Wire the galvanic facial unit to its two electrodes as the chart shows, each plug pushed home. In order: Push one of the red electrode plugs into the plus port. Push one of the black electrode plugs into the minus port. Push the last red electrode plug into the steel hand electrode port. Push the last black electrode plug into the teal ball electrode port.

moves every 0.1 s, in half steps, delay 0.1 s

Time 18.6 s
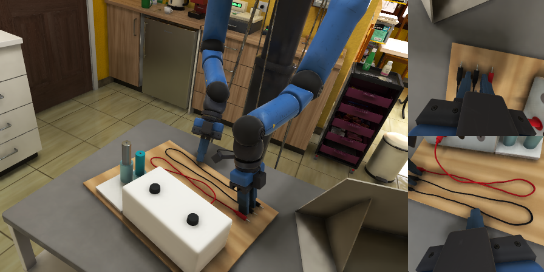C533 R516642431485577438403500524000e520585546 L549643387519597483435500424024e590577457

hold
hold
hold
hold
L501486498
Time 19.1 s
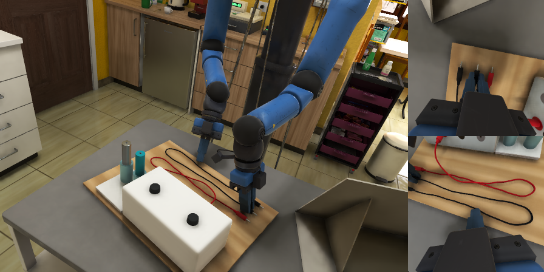C533 R516642431485577438403500524000e520585546 L549643387519597483435500424010e590577457

L501472498500506500500
L498466499501518498500
L494466498501530498500
L490466497500536500500
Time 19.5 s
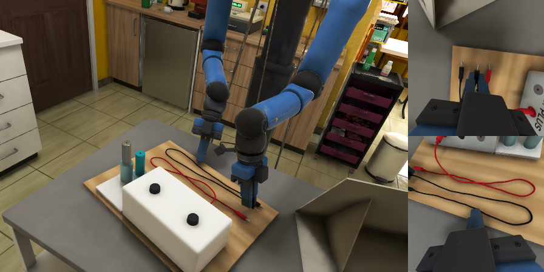C533 R516642431485577438403500524000e520585546 L549637387518597481428500431010e590577458

L485468500500536500500
L477474501500536500500
L470480501502536501500
L466486502502536501500
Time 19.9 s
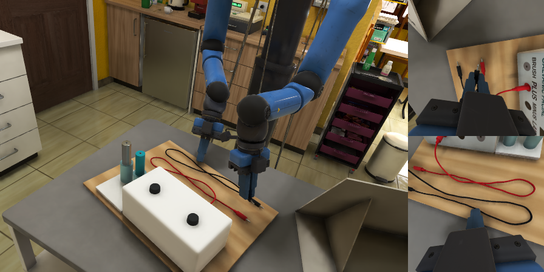C533 R516642431485577438403500524000e520585546 L545630387512597477411500454010e591578460

L464492501500536500500
L463498503500536500500
L461502503500536500500
L461504504500536500500
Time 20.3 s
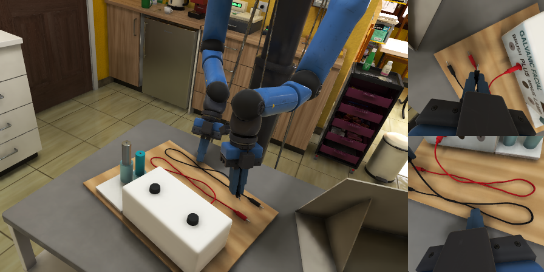C533 R516642431485577438403500524000e520585546 L538629388505597475402500480010e590578460

L461502504500536500500
L463502503500536500500
L461502503500536500500
L461504504500536500500
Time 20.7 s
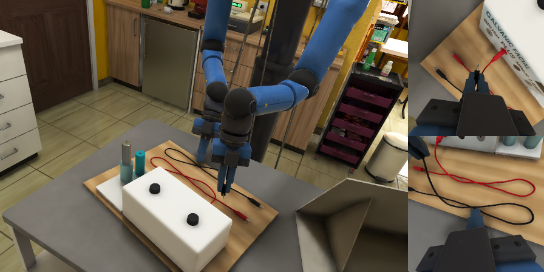C533 R516642431485577438403500524000e520585546 L529629389498597475400500508010e588577460

L461504504500536500500
L463504505502536501500
L463504503502536501500
L462506501500536500500
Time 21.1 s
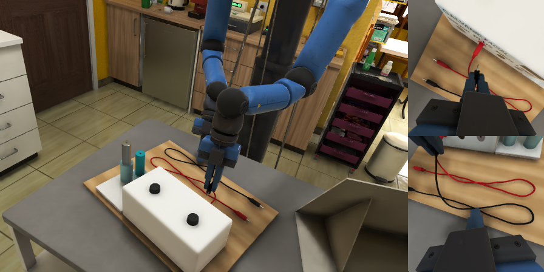C533 R516642431485577438403500524000e520585546 L521630390492597476406500535010e585576458

L463508497499534502500
L471512493500532500500
L476514490500528500500
L484512491500522500500
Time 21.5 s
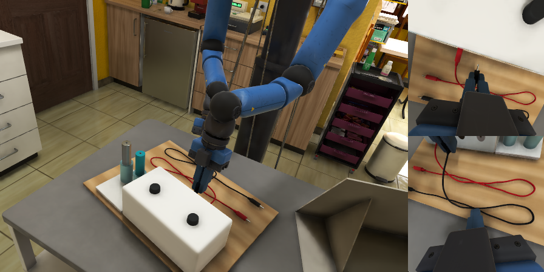C533 R516642431485577438403500524000e520585546 L514632389486597479418501558010e581573456

L492508493500514500500
L495504494499506502500
hold
hold
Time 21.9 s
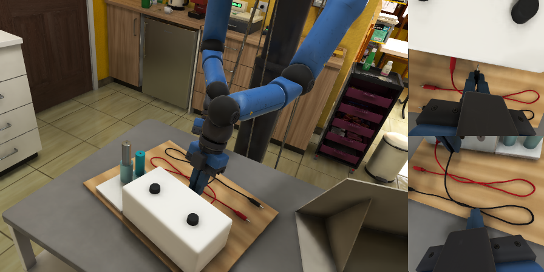C533 R516642431485577438403500524000e520585546 L512634388483597480424500565010e580572454

hold
hold
L495500494503502499500
L492500491
L491500489
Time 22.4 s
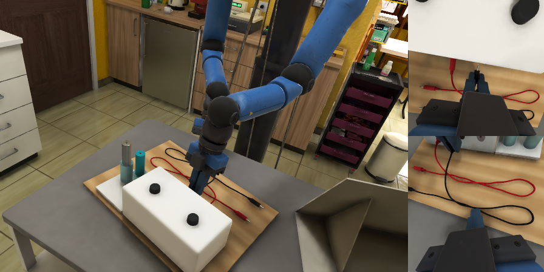C533 R516642431485577438403500524000e520585546 L511634388484597481424500565010e579572453

L491500489
L488500486
L486502485
L483502480
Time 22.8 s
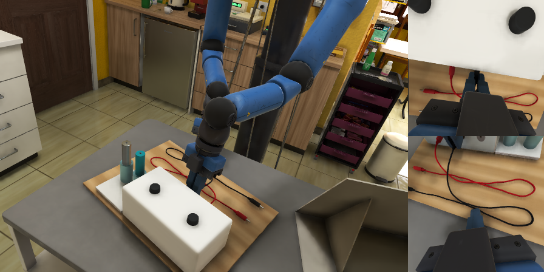C533 R516642431485577438403500524000e520585546 L509634385484597482424500565010e577569451

L483502480
L485502483
hold
L497502495
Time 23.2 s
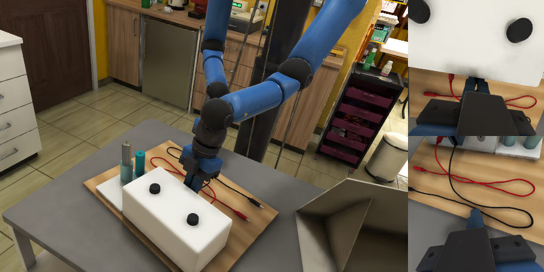C533 R516642431485577438403500524000e520585546 L508634384485597482424500565010e574566448

L502502501
L503502503
hold
hold
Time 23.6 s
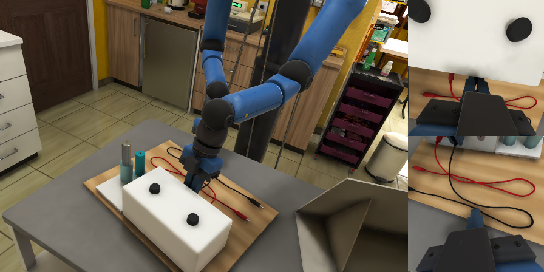C533 R516642431485577438403500524000e520585547 L508634384483597481424500565010e576568449

L501500503501500498520
hold
hold
hold
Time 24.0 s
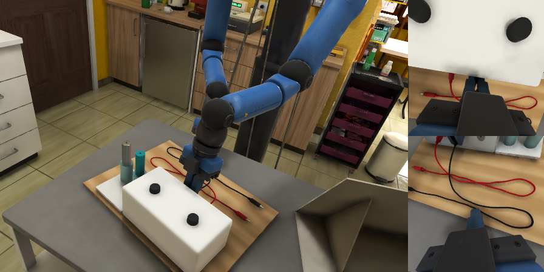C533 R516642431485577438403501524000e520585546 L508634384484597481424500565010e575568449

hold
hold
R497510503
R496490505 L500492500
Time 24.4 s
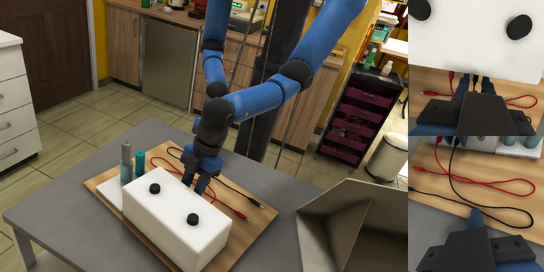C533 R516642431485577438403500524000e520585546 L508634384484597481424500565030e576568450

R495468509 L503478503
R487444521 L510472507501510492500
R474440542500500500521 L518474508501522484500
R464452560 L522478505501528477500
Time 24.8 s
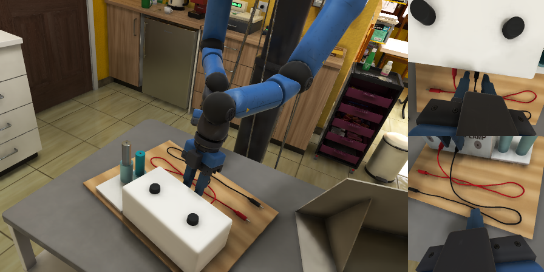C533 R513634435485578439403500524000e520584549 L510629385487598482428503569030e576569450

R457468568500500500540 L526482504501528475500
R455478570500500500540 L529486503503528478500
R454484572500502500540 L532492499503528478500
R454484572499502502540 L533496496501528477500
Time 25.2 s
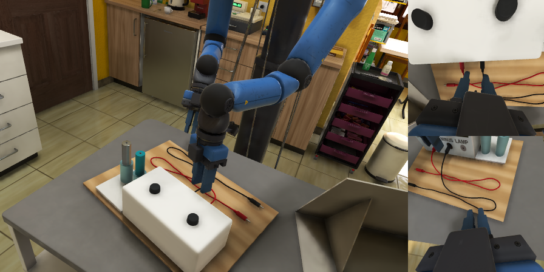C533 R504627450486578439403501523019e523582563 L516626386500599485446513583030e574567449

R454484572499500502540 L532496498502528475500
R458486566500500500540 L534496498502528475500
R465488558500500500539 L533498496501528477500
R474490544 L533500496501526477500
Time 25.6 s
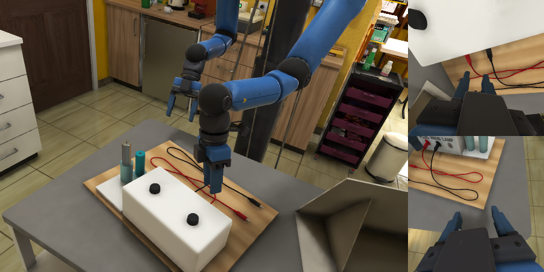C533 R495623465486578439403501523076e535577573 L523625385515598484469520593030e573566448

R481494528 L533500496501526477500
R489498513 L533500496503528478500
L533498496503528476500
L533498496502528475500
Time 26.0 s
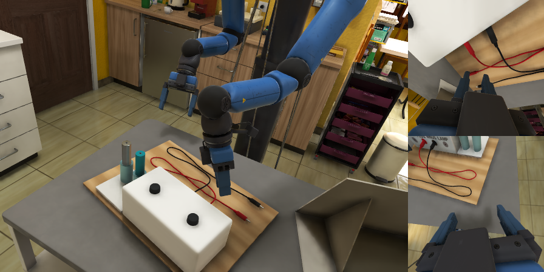C533 R491622470486578439403500523094e543575574 L530625384528594482492521597030e573566449

L531498495501528477500
L531500495501528477500
L533502496501528477500
L533504496501528477500
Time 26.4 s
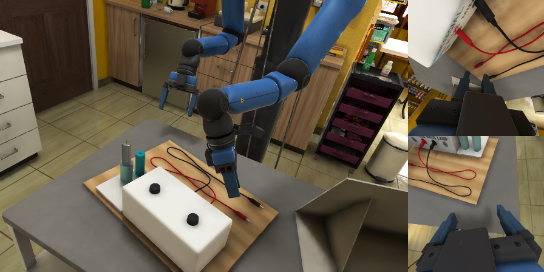C533 R491622470486578439403500523094e543575574 L537625383539588475517519597030e574567450

L530506493501528477500
L525512493501528477500
L520518496501528477500
L514520496501528477500
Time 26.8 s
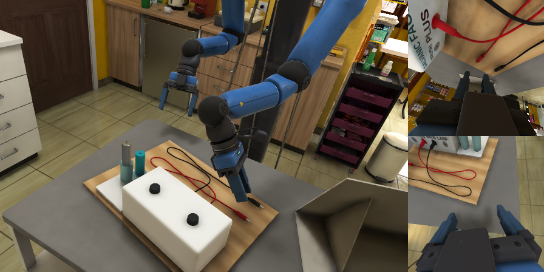C533 R491622470485578439403500523094e543575574 L544627382548581467541513590030e576569452

L510522495501528477500
L508522496502526480500
L503520499502522482500
L500516500500516485500
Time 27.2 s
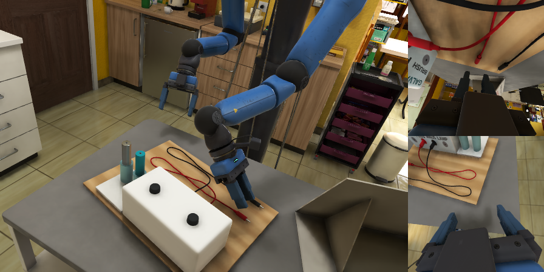C533 R491622470485578439403500523094e542575574 L546632381553573458560503580030e575570454

L501510498501510492500
L501504498499506496500
hold
hold
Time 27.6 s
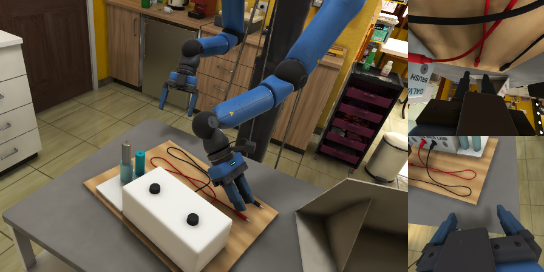C533 R491622470486578439403500523094e542575574 L546634380554570453565500576030e574570455

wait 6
L501498503
hold
hold
hold
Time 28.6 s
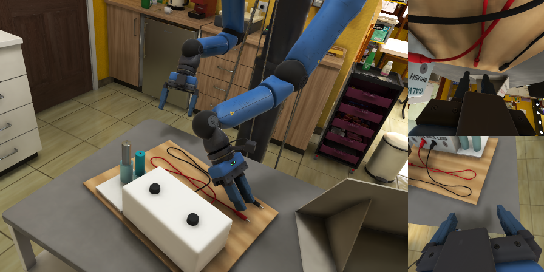C533 R491622470485578439403500523094e543575574 L546633381554570454565500576030e575570455

L499512497501500503494
L497524495
L499528497
L499528497
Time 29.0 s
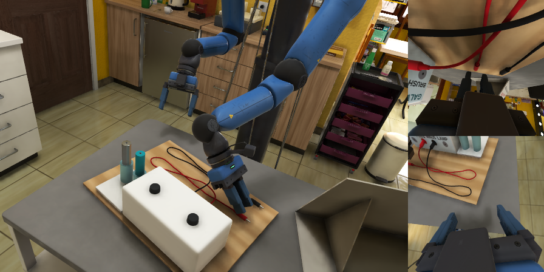C533 R491622470485578439403500523094e543575574 L545637380554571454565500576024e574569454

L500524500
L500514500
hold
L500502500
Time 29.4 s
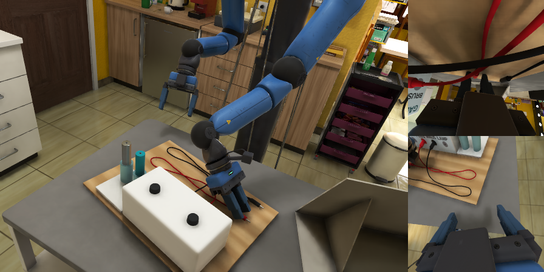C533 R491622470486578439403500523094e543575574 L545641380554571454565500576024e571567452

L500500500500500500476
L500500500
hold
hold
hold
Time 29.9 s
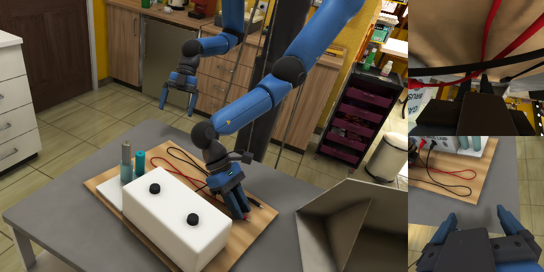C533 R491622470486578439403500523094e543575574 L545642380554571454565500576022e571567452

hold
hold
hold
L500478500501498504500
L497458501503496511500
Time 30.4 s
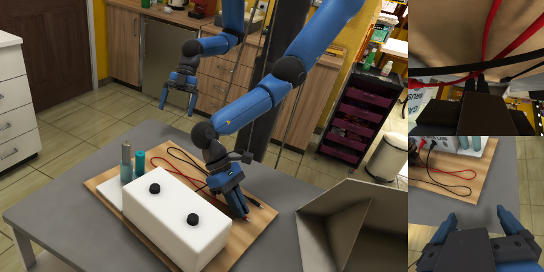C533 R491622470485578439403500523094e543575574 L545642380554571454565500576010e571567452

L494446506506490521500
L487440508508486528500
L475442513509486530500
L464448516509486530500
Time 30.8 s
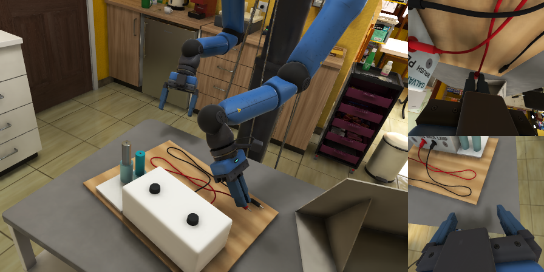C533 R491622470486578439403500523094e543575574 L543630381545580460560506580010e578572455

L454454519509486532500
L447458523509486532500
L441466528511486533500
L438470529511486533500
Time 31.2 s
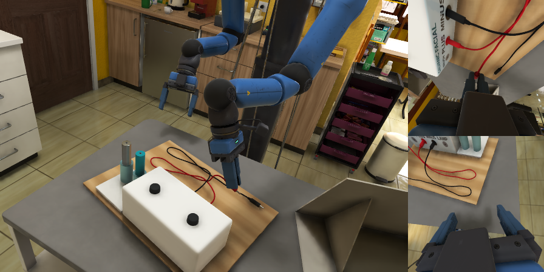C533 R491622470486578439403500523094e543575574 L534620385528591469548514586010e578572455

L437474528511484533500
L435476528509484532500
L435476528509486532500
L435474528511488533500
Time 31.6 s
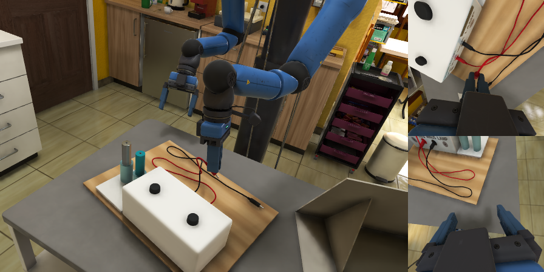C533 R491622470485578439403500523094e543575574 L520614392507597478534518592010e576570454

L435474528511486533500
L435474528509486532500
L435474528508486534500
L435474526510486535500
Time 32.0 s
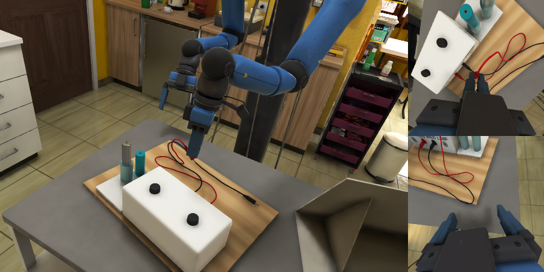C533 R491622470486578439403500523094e543575574 L505608398485598485520518596010e575570455

L433474525511486533500
L432474523509486532500
L431474520509486532500
L429478518509486532500
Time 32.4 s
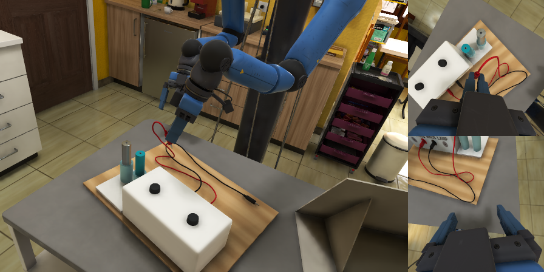C533 R491622470485578439403500523094e543575574 L490603403463592489505514599010e574570456

L428482509508486534500
L429488499508486534500
L437496488509488532500
L447504483506490527500
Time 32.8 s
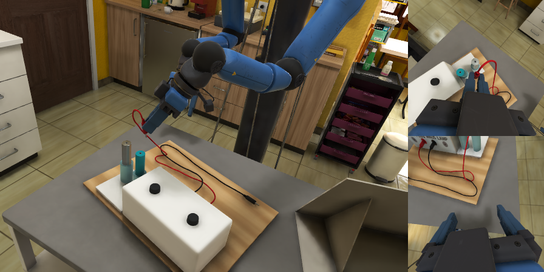C533 R491622470485578439403500523094e543575574 L474599405442581489491507599010e572569456

L465510485504492520500
L480510491504494514500
L493506496502496507500
hold
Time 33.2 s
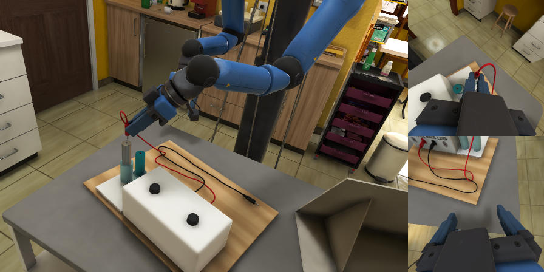C533 R491622470486578439403500523094e543575574 L466600402431571489484500599010e571568455

hold
hold
hold
L500508500
